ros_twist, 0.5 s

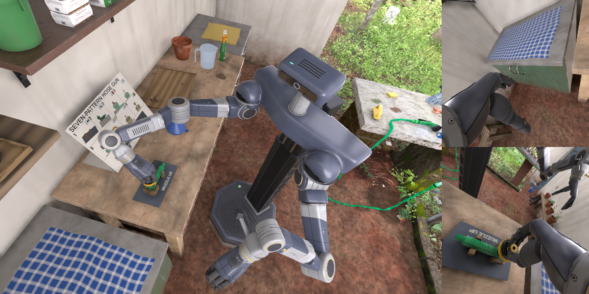R 582 -175 137, 0 0 -100, -57 82 0, 15, tips 15 29 125, 24 58 126, 6 61 125, -10 41 66, -21 39 60. L 490 276 172, 0 0 -100, -100 0 0, 96, tips 15 12 123, 21 -106 124, 4 -106 125, -13 -107 122, -28 -104 102. Base. Camera 631 313 982, -39 -45 -80, -84 53 11

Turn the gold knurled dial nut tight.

right_twist: {linear: {x: 0.000, y: 0.000, z: 0.000}, angular: {x: 0.00, y: 0.00, z: 0.00}}
right_gripper: {position: 0.000}
right_thumb: {thumb_x: 0.002, thumb_y: 0.022, thumb_z: -0.006}
right_index: {index_x: -0.001, index_y: -0.008, index_z: -0.003}
right_middle: {middle_x: 0.000, middle_y: -0.009, middle_z: -0.004}
right_ring: {ring_x: 0.000, ring_y: 0.000, ring_z: -0.005}
right_little: {little_x: 0.001, little_y: -0.001, little_z: -0.006}
left_twist: {linear: {x: 0.000, y: 0.000, z: 0.000}, angular: {x: 0.00, y: 0.00, z: 0.00}}
left_gripper: {position: 0.096}
left_thumb: {thumb_x: 0.000, thumb_y: 0.000, thumb_z: 0.000}
left_index: {index_x: 0.000, index_y: 0.000, index_z: 0.000}
left_middle: {middle_x: 0.000, middle_y: 0.000, middle_z: 0.000}
left_ring: {ring_x: 0.000, ring_y: 0.000, ring_z: 0.000}
left_little: {little_x: 0.000, little_y: 0.000, little_z: 0.000}
cmd_vel: {linear: {x: 0.000, y: 0.000}, angular: {z: 0.000}}
